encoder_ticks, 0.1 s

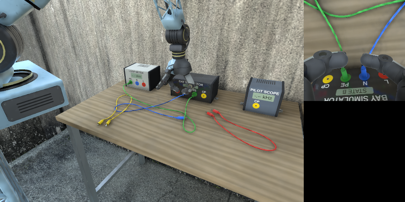R joints 21 45 14 108 -25 27 -83, 699 -121 83, 5 -3 -100, -5 100 -3, 19, tips 0 -22 158, 30 122 159, 0 20 160, -30 123 159. Torso joints 634. Camera 15 -660 489, 60 66 -46, 72 -69 -5
2288,2557,2207,3274,1767,2356,1108,19,0,-22,158,30,122,159,0,20,160,-30,123,159,634

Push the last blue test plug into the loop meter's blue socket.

2285,2544,2167,3300,1839,2345,1235,19,0,-22,158,30,125,156,0,20,160,-30,125,157,634
